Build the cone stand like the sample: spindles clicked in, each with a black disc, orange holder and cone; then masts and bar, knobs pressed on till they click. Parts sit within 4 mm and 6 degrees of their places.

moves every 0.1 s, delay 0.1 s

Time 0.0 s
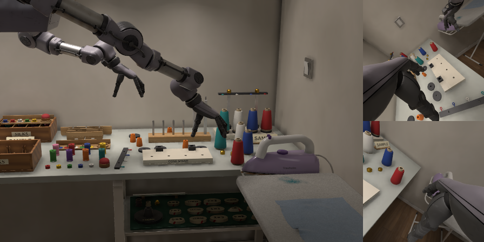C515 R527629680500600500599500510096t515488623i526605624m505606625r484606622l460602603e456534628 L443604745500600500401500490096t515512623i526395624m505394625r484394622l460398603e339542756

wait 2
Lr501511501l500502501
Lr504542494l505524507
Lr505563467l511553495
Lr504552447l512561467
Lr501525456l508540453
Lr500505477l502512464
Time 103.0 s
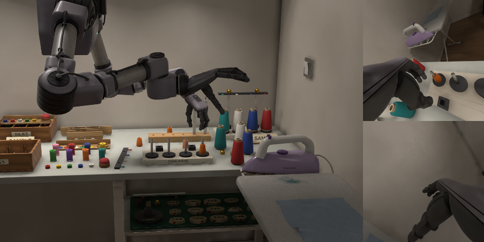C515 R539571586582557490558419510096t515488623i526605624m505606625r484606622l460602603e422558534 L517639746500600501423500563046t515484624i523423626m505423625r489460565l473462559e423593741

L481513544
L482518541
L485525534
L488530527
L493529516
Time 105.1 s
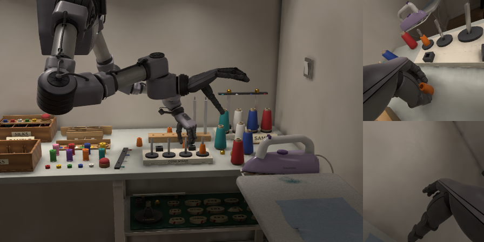C515 R539571586582557489558419510096t515488623i526605624m505606625r484606622l460602603e422558534 L506668771500600500423500563026t515476624i522436626m505433625r489460566l473462559e424587755

Lt500496500i499506500m500505500
Lt500496500m500505500
Lt500499500i500499500m500505500
Lt500498499i500502499m500501499
Lt501492498i500505498m500502498r500500499
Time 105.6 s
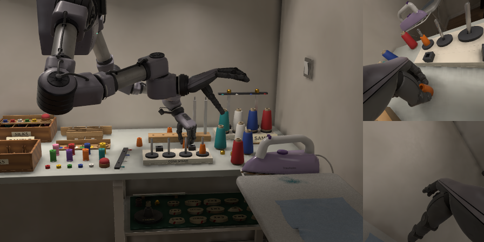C515 R539571586582557489558419510096t515488623i526605624m505606625r484606622l460602603e422558534 L507668771500600500423500563020t515474625i522440626m505438626r489460566l473462559e424587755

L500500500t501486497i499507498m500504498r500500497l500500497
L500496498t501489498
L500492495r500500497
L500488489m500505498r500500497l500500498
L500483483l500500498
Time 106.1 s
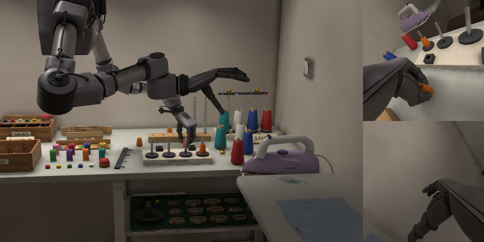C515 R539571586582557489558419510096t515488623i526605624m505606625r484606622l460602603e422558534 L506666769500600500423500563018t515472624i522441625m505438625r489460562l473462556e422587755

L500478475t501489497r500500497l500500498
L500475468r500499497l500499498
L500472463m500505498l500499498
L500471461t501487497i499507498m500506498r500499497l500499498
L500471461t501486496m500507497r500499498l500499498
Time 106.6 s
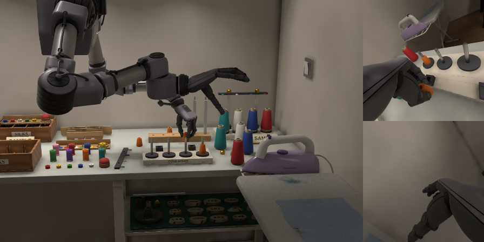C515 R539571586582557489558419510096t515488623i526605624m505606625r484606622l460602603e422558534 L506652753500600500422500563017t515472624i522441625m505438625r488459558l473461553e413591750

L501471461
L501473461r500499499l500499499
L500476463l500499499
L500481468
L501488474
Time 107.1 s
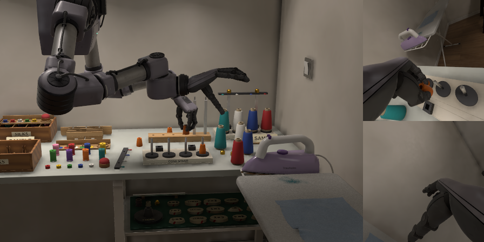C515 R539571586582557489557419510096t515488623i526605624m505606625r484606622l460602603e422559534 L506637731500600500422500563017t515472624i521441625m505438625r488457556l472460551e411596731

L501497484
L500503492
L500504498
L500502500
hold
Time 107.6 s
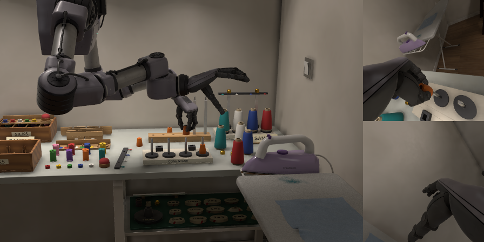C515 R539571586582557489557419510096t515488623i526605624m505606625r484606622l460602603e422558534 L506637727500600500423500563017t515472624i521441625m505438625r488457556l472460551e412597726

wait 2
L499504499
L499508498
L499510498
L500511499
L500515500
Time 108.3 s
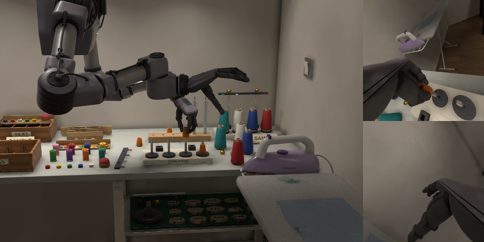C515 R539571586582557489558419510096t515488623i526605624m505606625r484606622l460602603e422558534 L506640726500600500423500563017t515472624i521441625m505438625r488457556l472460551e411597725

L500519500
L500526500
L500530500
L500526500
L500520500
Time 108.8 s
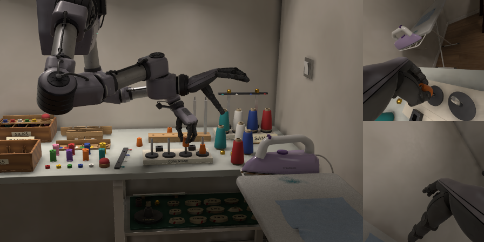C515 R539571586582557489558419510096t515488623i526605624m505606625r484606622l460602603e422558534 L506653726500600500423500563017t515472624i521441625m505438625r488457556l472460551e412597724

L500515500
L500510500
L500505500
hold
hold
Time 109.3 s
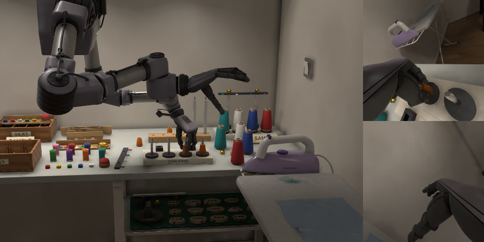C515 R539571586582557489557419510096t515488623i526605624m505606625r484606622l460602603e422558534 L506659726500600500423500563017t515472624i521441625m505438625r488457556l472460551e412597724

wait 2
L499500500t501493499i500504499m500503499
Lt501500500i500501500m500501500
L500499500t500501500i500499500m500499500
L500498500
L500491500t500500499i500499500m500499500
L500483500t500501500i500498500m500498500
L500473501t500505500i501494500m500495500
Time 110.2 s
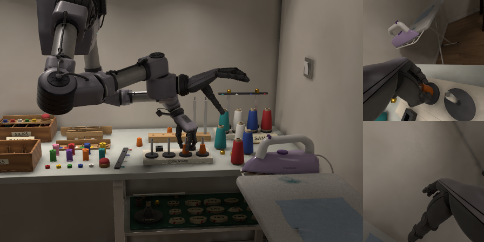C515 R539571586582557489558419510096t515488623i526605624m505606625r484606622l460602603e422558534 L506656726500600500423500563021t515474624i522440626m505437625r488457556l472460551e412597724

L499466504500499500500t500508500i501488500m500491500r500502505l500501504
L496466518500496500500t500510500i501486500m500489500r500501505l501503505
L493471533500493500500i501488500m500491500r500501505l501502506
L491480545499490500500t500504500r500501506l500501505
L490490550499488500500t500501500
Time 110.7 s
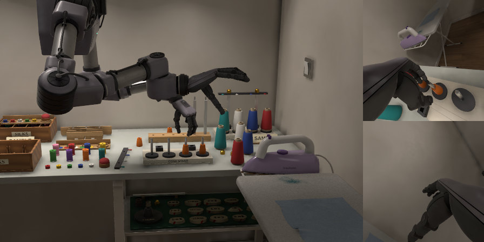C515 R539571586582557490558419510096t515488623i526605624m505606625r484606622l460602603e422558534 L504641734500600501419500559043t515484624i523426626m505425625r488459560l473462555e408596732

L489497552500488500500t500499500m500499500r500501504l500500502
L489501551500488500500l500500501
L490503551500488500500
L489504552500488500500
L489504552500488500500
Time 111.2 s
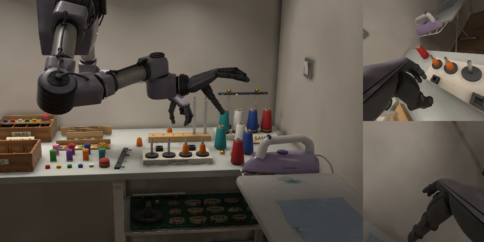C515 R539571586582557490558419510096t515488623i526605624m505606625r484606622l460602603e422558534 L499639761500600500408500539046t515484624i523423626m505423625r489460566l473462559e398586760

L489505551500488500500
L489506552501488500500
L490506551501489500500
L489508551500488500500
L490509550500488499500
